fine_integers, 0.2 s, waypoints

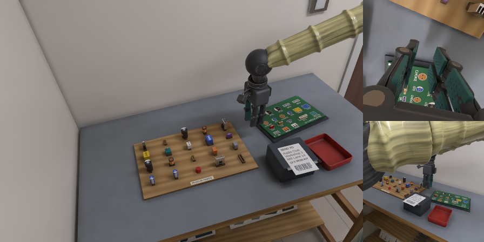R 677 -314 82, 0 -1 -100, 96 -29 0, 27. Base. Camera 170 311 766, 65 -40 -65, -59 -80 -9
67656,-31417,8188,25205,18666,-146,2654,0,0,0

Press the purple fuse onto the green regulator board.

69811,-26266,7851,25612,18116,-146,2646,11,3,2
